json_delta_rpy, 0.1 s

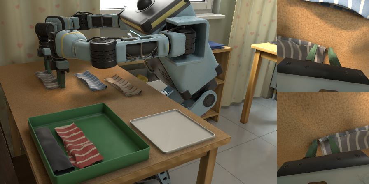R 576 -233 15, 0 5 -100, -16 99 5, 38. L 539 -22 15, 0 -4 -100, -16 99 -4, 37. Base. Camera 677 1204 506, -36 -84 -40, -93 38 5

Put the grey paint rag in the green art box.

{"right": {"position": {"x": 0.0, "y": 0.0, "z": -1.2}}, "left": {"position": {"x": 0.1, "y": -0.5, "z": -1.5}}}
